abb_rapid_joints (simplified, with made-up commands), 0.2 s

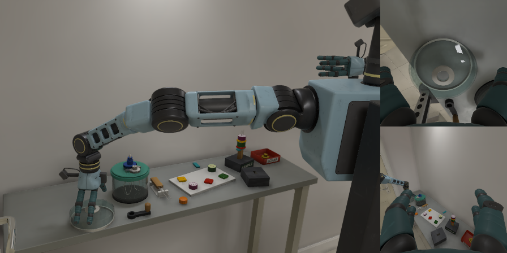R joints 35 42 -11 136 87 -54 86, 420 -48 477, 40 91 -7, 92 -40 2, 112, tips 19 -66 131, 19 66 131, -19 66 131, -19 -66 131. L joints 29 92 -74 51 -57 59 -58, 239 735 41, 0 0 -100, 99 -13 0, 112, tips 19 94 113, 19 -94 113, -19 -94 113, -19 93 114. Torso joints 779. Base. Camera -729 581 648, 94 -14 -33, -13 -99 5
T_ROB_R: MoveAbsJ [35.3,42.3,-10.6,135.9,87.4,-53.6,85.5], v10, fine, tool0;
T_ROB_R: g_MoveTo 111.7;
T_ROB_R: Set_thumb [18.6,-65.8,131.2];
T_ROB_R: Set_index [18.6,65.7,131.2];
T_ROB_R: Set_middle [-18.6,65.7,131.2];
T_ROB_R: Set_ring [-18.6,-65.7,131.2];
T_ROB_L: MoveAbsJ [29.3,92.3,-73.5,50.7,-56.6,58.5,-58.0], v10, fine, tool0;
T_ROB_L: g_MoveTo 111.7;
T_ROB_L: Set_thumb [18.6,94.2,112.9];
T_ROB_L: Set_index [18.6,-93.9,113.2];
T_ROB_L: Set_middle [-18.6,-94.3,112.9];
T_ROB_L: Set_ring [-18.6,92.9,114.0];
Set_torso [778.6];
Set_base [0.0,0.0,0.0];

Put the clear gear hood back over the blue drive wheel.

T_ROB_R: MoveAbsJ [35.3,42.3,-10.5,136.0,87.4,-53.5,85.5], v10, fine, tool0;
T_ROB_L: MoveAbsJ [28.6,89.7,-74.0,47.8,-55.9,57.5,-59.2], v80, fine, tool0;
T_ROB_L: Set_thumb [18.6,94.5,112.6];
T_ROB_L: Set_index [18.6,-94.8,112.7];
T_ROB_L: Set_middle [-18.6,-95.0,112.6];
T_ROB_L: Set_ring [-18.6,94.2,112.7];
